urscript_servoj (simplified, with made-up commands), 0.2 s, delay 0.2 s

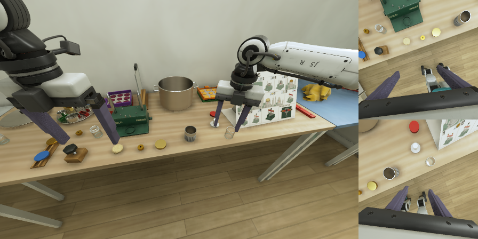R joints 105 38 -96 92 -78 93 -105, 491 -184 174, 0 0 -100, -36 -93 0, 68. L joints 108 57 -78 118 -68 108 -114, 360 241 252, 0 0 -100, 0 -100 0, 128. Torso joints 404. Base. Head 0 41. Camera 154 0 500, 75 0 -66, 0 -100 0
right: servoj([1.8298, 0.6567, -1.6704, 1.5997, -1.3603, 1.6254, -1.8307])
right: rq_move(119)
left: servoj([1.8785, 0.9936, -1.3593, 2.0580, -1.1889, 1.8908, -1.9960])
left: rq_move(0)
set_torso([0.404])
set_base([0.000, 0.000, 0.0000])
set_head([0.0007, 0.7222])

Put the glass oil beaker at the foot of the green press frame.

right: servoj([1.7516, 0.6413, -1.7330, 1.3337, -1.4146, 1.5510, -1.9043])
left: servoj([1.8805, 0.9921, -1.3583, 2.0554, -1.1863, 1.8935, -1.9960])
set_torso([0.402])
